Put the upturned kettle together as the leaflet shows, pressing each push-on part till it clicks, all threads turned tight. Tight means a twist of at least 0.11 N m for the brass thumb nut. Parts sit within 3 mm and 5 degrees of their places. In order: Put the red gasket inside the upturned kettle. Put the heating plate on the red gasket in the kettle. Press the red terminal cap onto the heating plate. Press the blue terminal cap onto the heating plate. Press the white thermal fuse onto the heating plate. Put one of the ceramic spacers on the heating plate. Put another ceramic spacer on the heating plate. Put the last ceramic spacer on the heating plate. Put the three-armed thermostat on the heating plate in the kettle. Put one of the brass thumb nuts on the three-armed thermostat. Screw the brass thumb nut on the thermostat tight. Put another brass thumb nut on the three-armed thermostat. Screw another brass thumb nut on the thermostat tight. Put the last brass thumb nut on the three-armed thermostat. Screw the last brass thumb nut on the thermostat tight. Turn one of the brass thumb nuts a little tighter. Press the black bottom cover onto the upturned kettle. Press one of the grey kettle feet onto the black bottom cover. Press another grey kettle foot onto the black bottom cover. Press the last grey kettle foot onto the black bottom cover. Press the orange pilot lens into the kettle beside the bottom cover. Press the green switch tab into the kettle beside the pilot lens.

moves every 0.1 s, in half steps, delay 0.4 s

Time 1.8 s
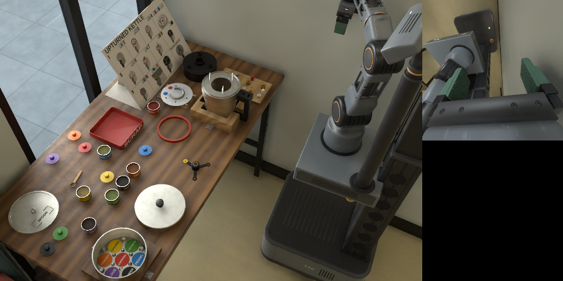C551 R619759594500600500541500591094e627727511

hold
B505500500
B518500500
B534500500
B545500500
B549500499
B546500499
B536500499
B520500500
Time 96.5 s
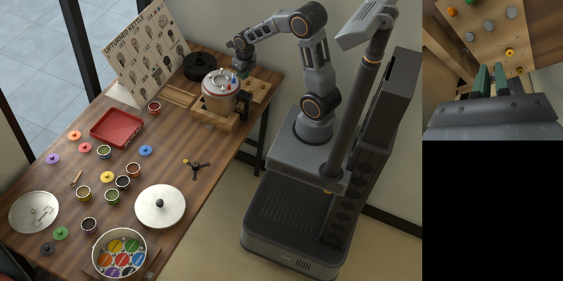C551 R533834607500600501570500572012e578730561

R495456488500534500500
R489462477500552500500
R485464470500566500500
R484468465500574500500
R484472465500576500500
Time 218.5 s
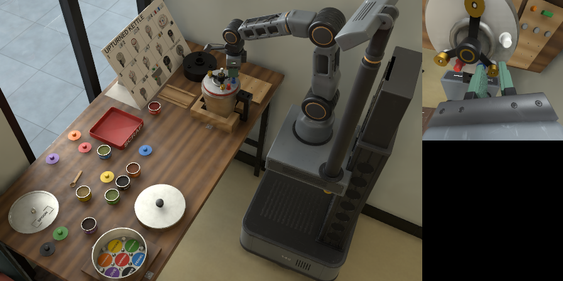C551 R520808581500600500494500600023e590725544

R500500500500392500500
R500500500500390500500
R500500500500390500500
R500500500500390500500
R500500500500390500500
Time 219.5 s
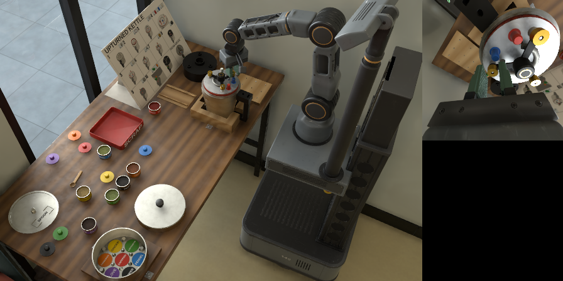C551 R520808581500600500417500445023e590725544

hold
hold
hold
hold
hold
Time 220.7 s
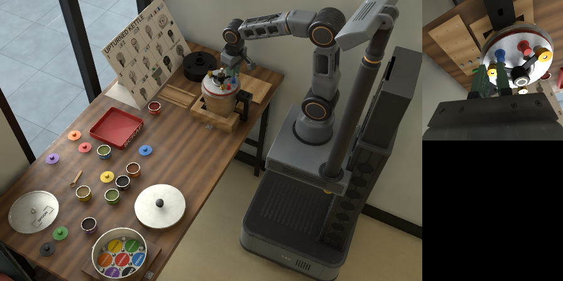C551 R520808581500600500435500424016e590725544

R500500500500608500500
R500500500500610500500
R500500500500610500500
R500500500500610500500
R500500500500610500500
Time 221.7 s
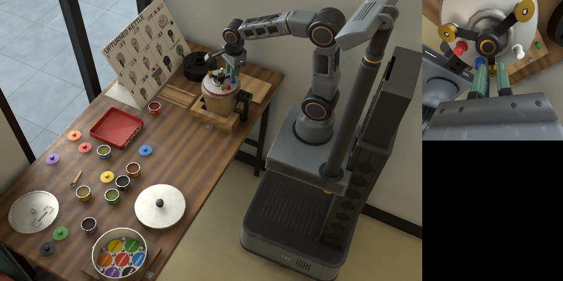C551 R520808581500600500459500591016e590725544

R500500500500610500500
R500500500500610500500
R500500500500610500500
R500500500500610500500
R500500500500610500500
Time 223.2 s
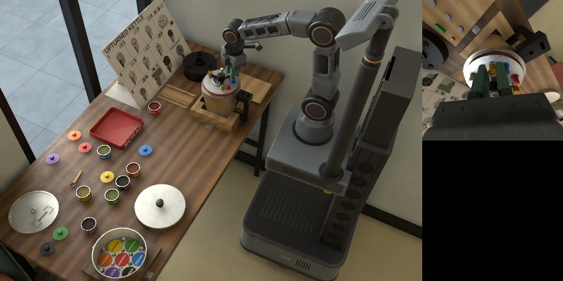C551 R520808581500600500543500409016e590725544

hold
R500500500500492500500
R500500500500454500500
R500500500500412500500
R500500500500394500500
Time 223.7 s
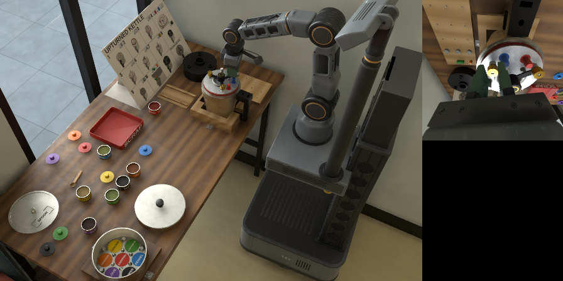C551 R520808581500600500474500403024e590725544

R500500500500392500500
R500500500500390500500
R500498500500390500500
R500498500500390500500
R500500500500390500500
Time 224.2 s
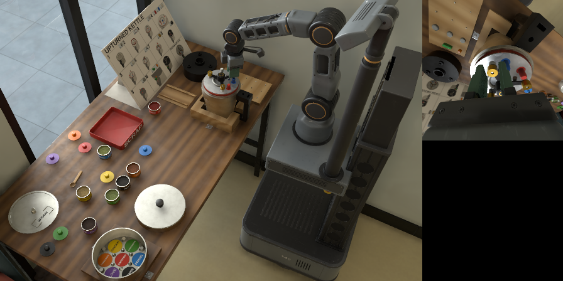C551 R520808581500600500529500404023e590725544

R500500500500390498500
R500500500500390498500
R500500500500390500500
R500500500500392500500
R500500500500392500500
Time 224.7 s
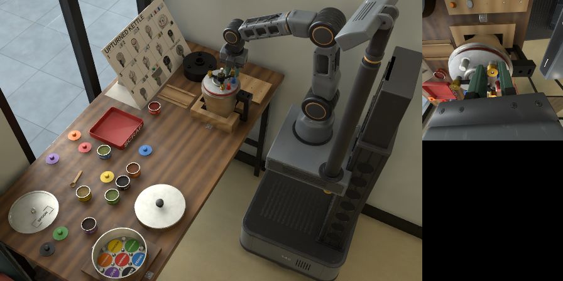C551 R520808581499600500597501477023e590725544

R500500500500390500500
R500500502500390500500
R500500502500390500500
R500500500500390498500
R500500500500390498500
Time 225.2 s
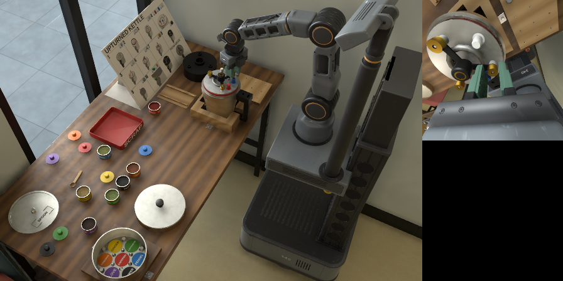C551 R520808581500600500569500572023e590725544

R500500500500390500500
R500500500500392500500
R500500500500392500500
R500500500500390500500
R500500500500390500500
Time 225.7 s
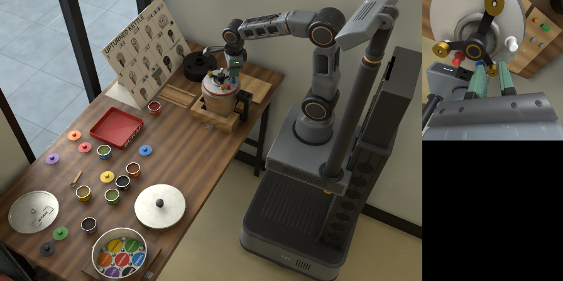C551 R520808581501600500472500596023e590725544

R500498500500390500500
R500500500500390500500
R500500500500398500500
R500500500500438500500
R500500500500478500500
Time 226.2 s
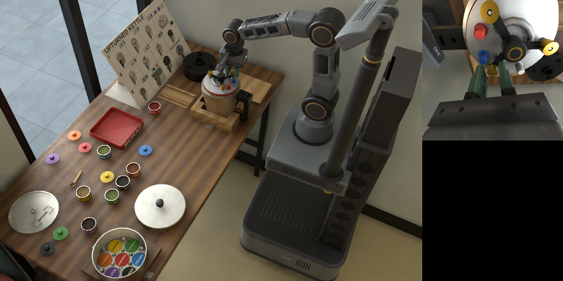C551 R520808581500600500403500525023e590725544

hold
R500500500500500500476
hold
hold
hold
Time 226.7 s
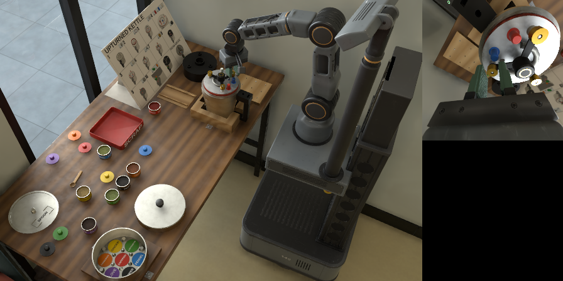C551 R520808581500600500410500456023e590725544

hold
hold
hold
hold
R500500500500546500500
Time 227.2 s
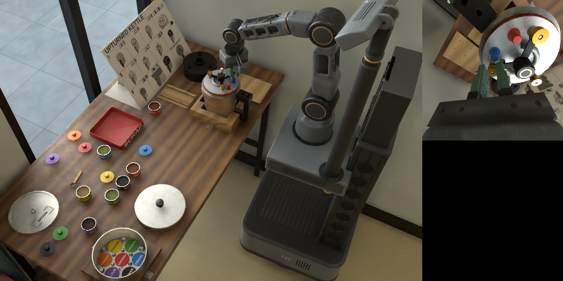C551 R520808581500600500410500456016e590725544

R500500500500590500500
R500500500500604500500
R500500500500606500500
R500500500500606500500
R500500500500606500500
R500500500500606500500
R500500500500606500500
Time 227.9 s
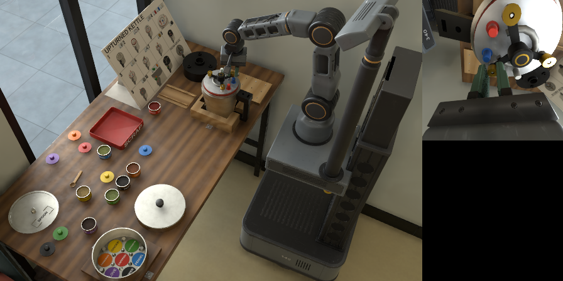C551 R520808581500600500402500518016e590725544

R500500500500606500500
R500500500500606500500
R500500500500606500500
R500500500500606500500
R500500500500606500500
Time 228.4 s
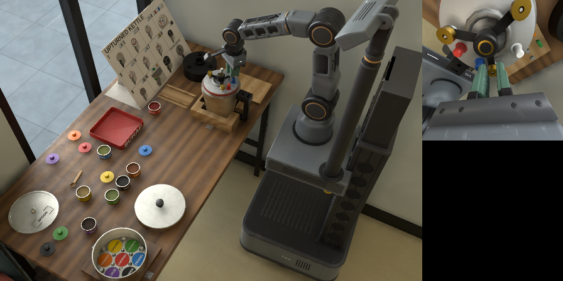C551 R520808581500600500463500593016e590725544

R500500500500608500500
R500500500500608500500
R500500500500606500500
R500500500500606500500
R500500500500606500500
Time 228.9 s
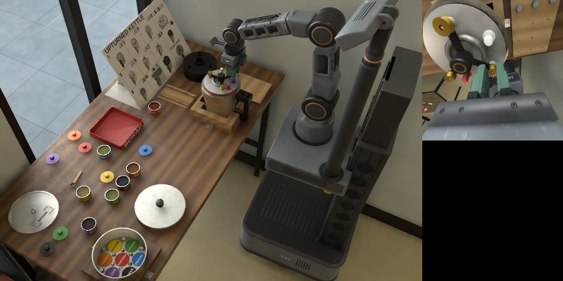C551 R520808581500600500559500581016e590725544

R500500500500606500500
R500500500500600500500
R500500500500564500500
R500500500500524500500
hold
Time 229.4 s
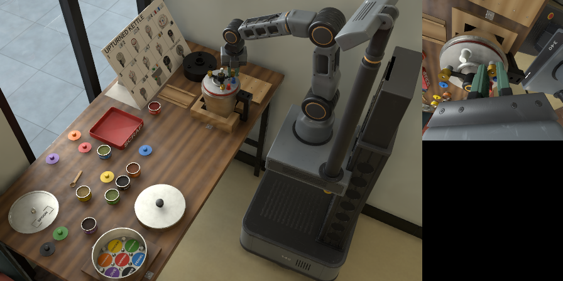C551 R520808581500600500600500494016e590725544

hold
R500500500500502500510
R500500500500502500507
hold
hold
hold
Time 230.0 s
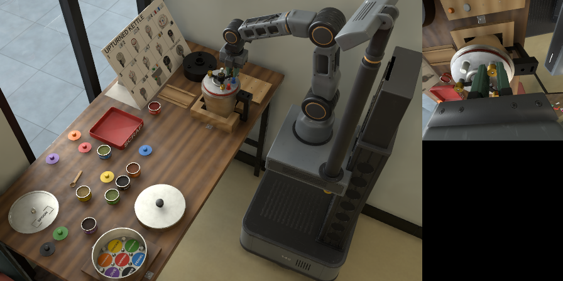C551 R520808581500600500590500457016e590725544

hold
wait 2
R500482500
R500462500
R500446500
R498440500500498500503
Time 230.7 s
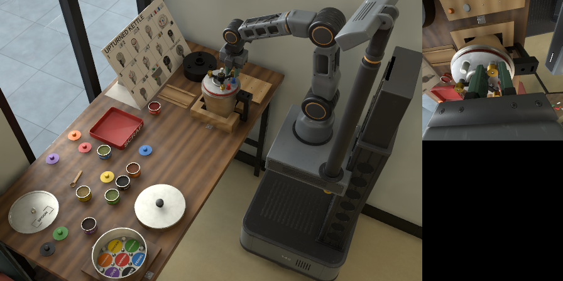C551 R520808581500600500590500457023e590725544

R496454493500492500500
R492472484500482500500
R483484469500464500500
R475490459500444500500
R472496454500434500500
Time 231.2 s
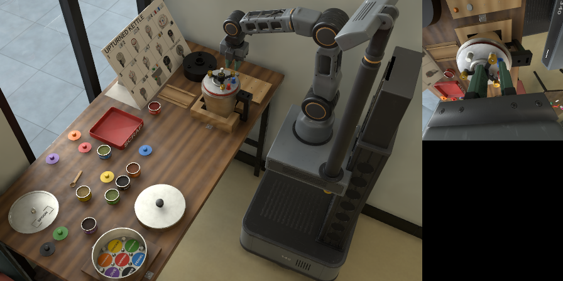C551 R520797581500600500590500457023e593725543

R474500453500432500500
R476506455500438500500
R478510462500450500500
R484516473498468500500
R491524486498484500500
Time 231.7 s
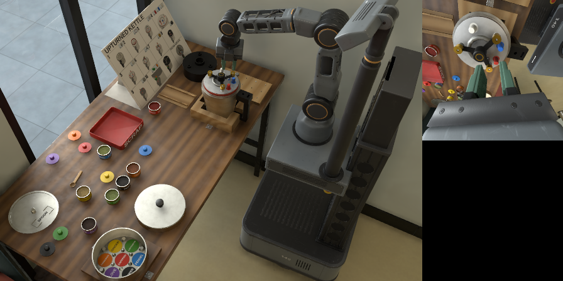C551 R515793572500600500600500496026e593725542

R497544495500494500500
R500560500
R500554500
R500536500
R500516500
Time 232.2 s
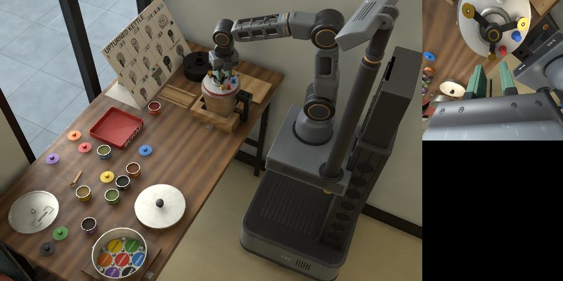C551 R510796563500600500594500535026e590725542

R500504500
hold
hold
R500500500500500500473
hold
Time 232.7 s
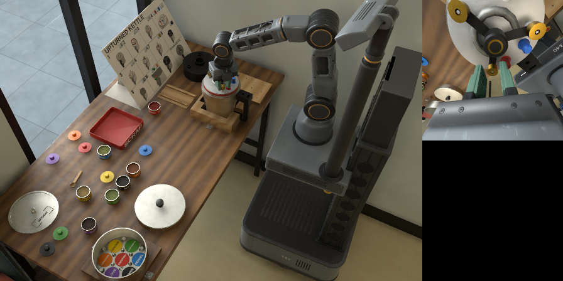C551 R510808563500600500593500536026e586726543

hold
R500500502500508500500
R500500502500546500500
R500500500500586500500
R500500500500606500500
R500500500500604500500
R500500500500566500500
hold
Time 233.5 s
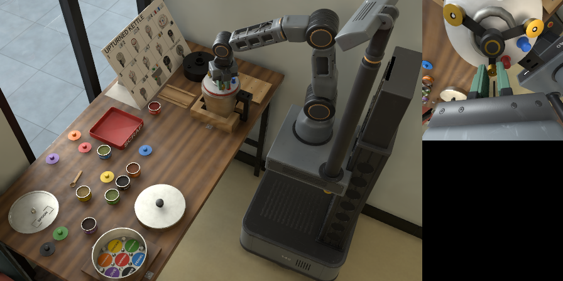C551 R510808563500600500598500522017e586726543

hold
hold
R500500500500502500510
R500500500500502500507
hold
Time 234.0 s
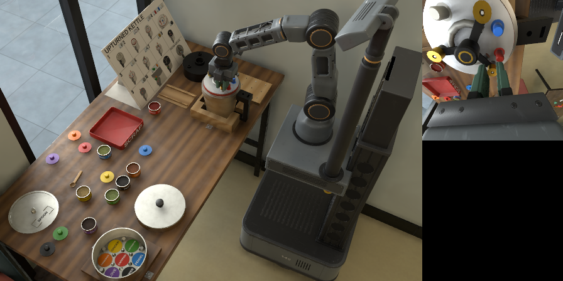C551 R510808563500600500590500456017e586726543

hold
hold
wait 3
R500482500
R500462500
R500444500
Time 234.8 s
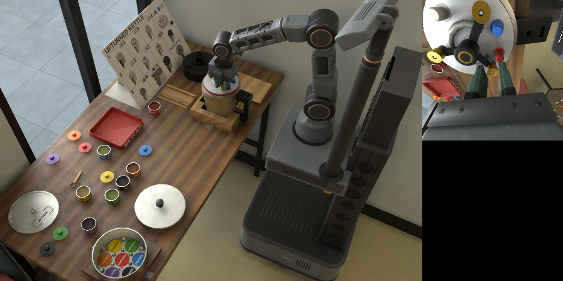C551 R510808563500600500589500455024e586726543

R499438504500500500536
R495450521
R487470544
R477492571
R472506590
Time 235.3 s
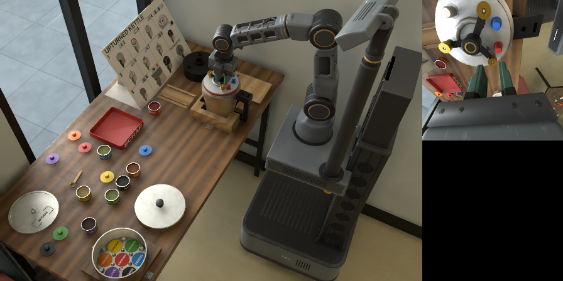C551 R510799563500600500589500455024e589725542

R471518596500498500500
R471524596
R471528594502498500500
R471532594
R472538592502498500500
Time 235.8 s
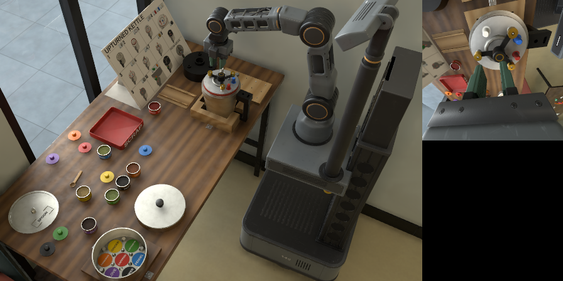C551 R504794580500600500589500455031e583727546

R472542590
R473546588500498500500
R473550586
R474556582502498500500
R475562578
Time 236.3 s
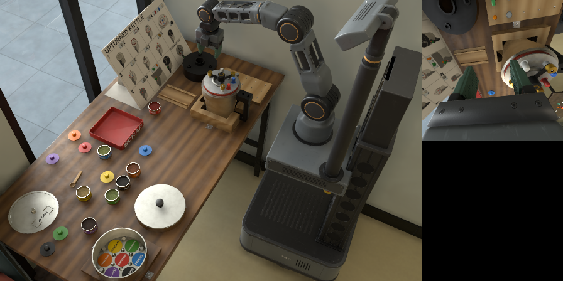C551 R497803606500600500590500457060e568734559

R476570572501498502500
R478576565
R482578549500498500500
R488578534
R493560519
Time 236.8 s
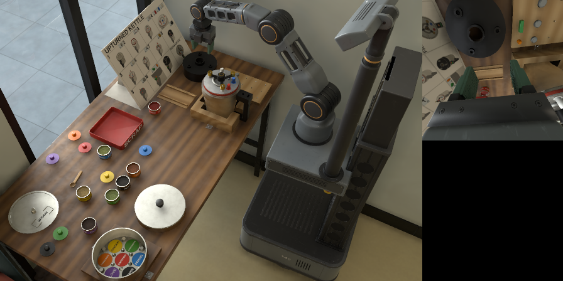C551 R490818628500600500591500458060e555748574

R497536505
R498516500
hold
R500500500
hold
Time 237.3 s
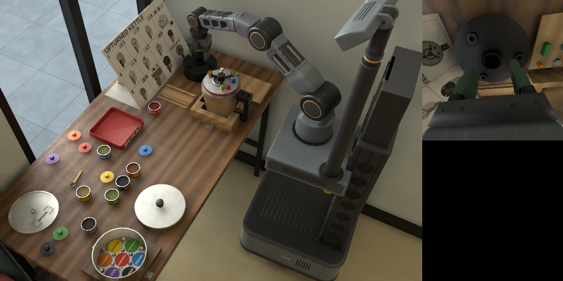C551 R486837638500600499591500459060e548763584

R500502500
R500514500
R501524502502500500500
R500528502
R500526500
R500520500
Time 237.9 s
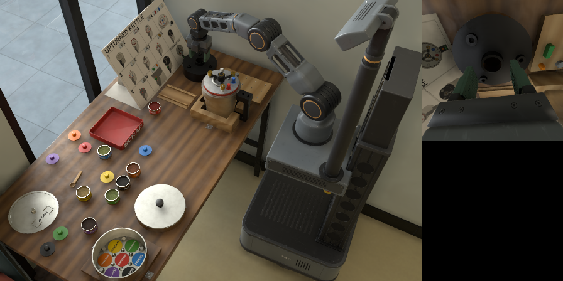C551 R486839638500600500591500459060e548764584

R500512500
R500506500
hold
hold
R500500500500500500460
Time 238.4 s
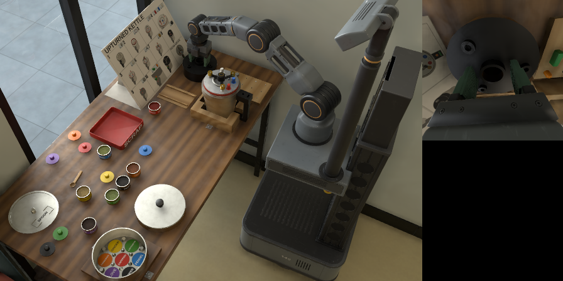C551 R486845638500600501591500459060e547766585

R500500500500500500460
R500500500500500500460
hold
R500500500500500500460
R500500500500500500460
R500500500500500500490
R500500500500500500490
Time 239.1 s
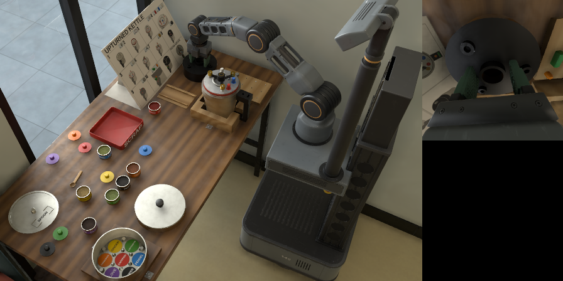C551 R486846638500600501591500459053e546767585

R500500500500500500490
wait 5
R500480500
R500458500
R500428500
R500408498
R503394497
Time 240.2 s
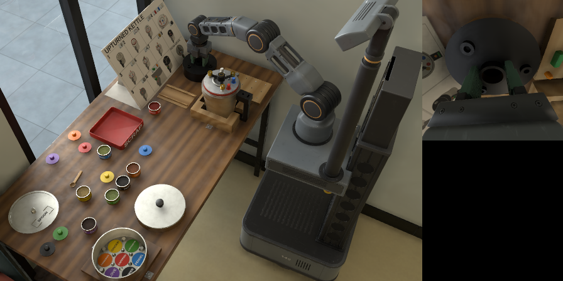C551 R486846638500600500591500459043e546767585

R504396491
R507398481
R510404467
R516410452500502500500
R522418442
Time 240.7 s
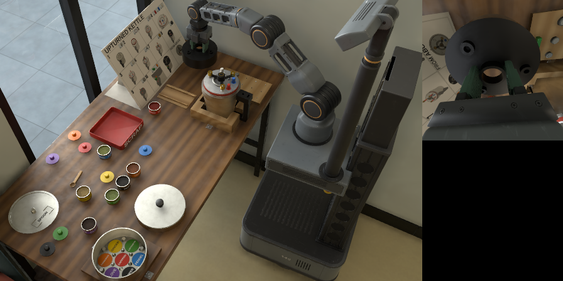C551 R487822638500600501591501459043e549760582

R525428430
R527438422
R531450415498502500500
R532458411
R533468407
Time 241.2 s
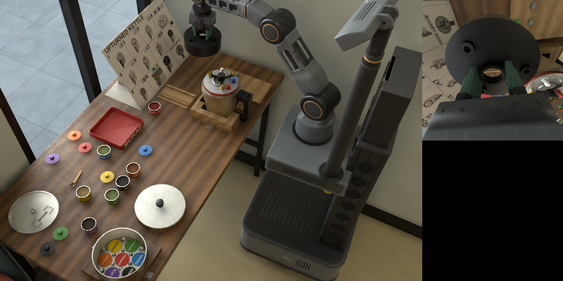C551 R491798626500600501591501458043e556747574

R534478403
R534488401500502498500
R534498403
R530510409
R528518420498500500500
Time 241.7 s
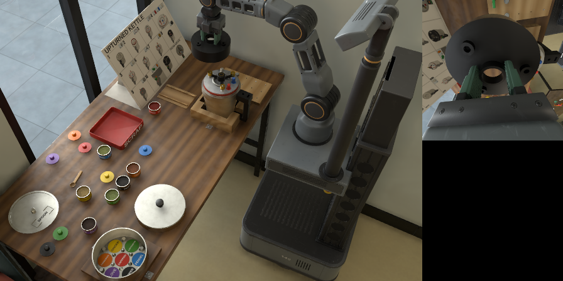C551 R500786602499600501591501458043e570732558

R519524447
R509524473
R502514490
hold
hold
